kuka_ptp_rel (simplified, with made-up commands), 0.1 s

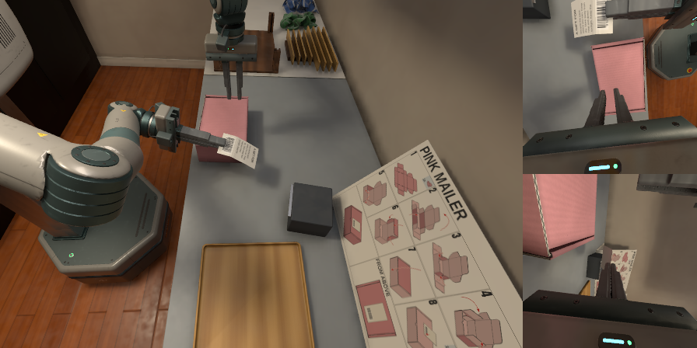R joints 77 25 -121 124 -10 -113 29, 637 -144 146, 97 -19 -18, 17 -3 98, 0. L joints 98 14 -103 80 98 -80 -28, 675 25 180, 2 0 -100, -100 5 -3, 19. Torso joints 723. Base. Camera 685 -613 660, 9 58 -81, 100 -6 6

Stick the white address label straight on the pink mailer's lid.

R: PTP_REL {A1 -4.04, A2 0.41, A3 4.51, A4 0.26, A5 -3.57, A6 -0.30, A7 -5.18}
R: GRIP(0.0)
